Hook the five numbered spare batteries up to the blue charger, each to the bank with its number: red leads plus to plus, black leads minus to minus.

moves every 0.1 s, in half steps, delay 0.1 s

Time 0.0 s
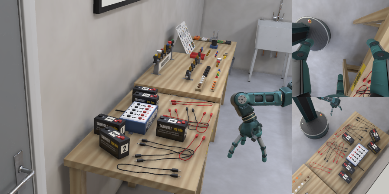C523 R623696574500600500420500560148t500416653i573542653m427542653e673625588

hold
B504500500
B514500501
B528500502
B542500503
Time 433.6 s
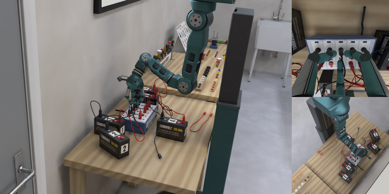C523 R495690681500600501574500568025t500479652i518511652m482511652e562653662

R497430501i499500500m498501500
R499418497501498503500m503499500
R494426480504484511500m504498500
R488442462509466519500
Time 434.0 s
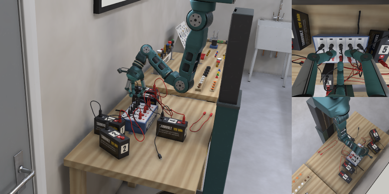C523 R494675681498600501573501569028t500479652i519511652m479512652e556653665

R481458448513454525500
R477468442512448527500
R474476440510444528500
R474480445510444528500
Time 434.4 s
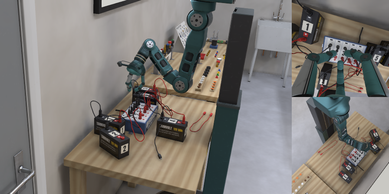C523 R489666670479598506546504589026t500479652i518511652m481511652e557653663

R480486456507456523500
R487492470504472515500
R493496486501486507500
hold
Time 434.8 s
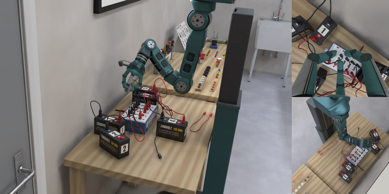C523 R485664662465593503520504598026t500479652i518511652m481511652e557653662

hold
hold
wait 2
R500490500e500490500
R500474500e500472500
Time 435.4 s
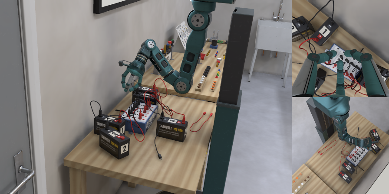C523 R485663662464593502518505598026t500479652i518511652m481511652e557652662

R500458500e500458500
R500450500e497454501
R501450498e495454502
R500456500e500456500
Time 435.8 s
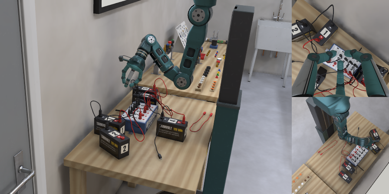C523 R485654662464593502518505598026t500479652i518511652m481511652e556644662

R500470500e507462499
hold
hold
hold
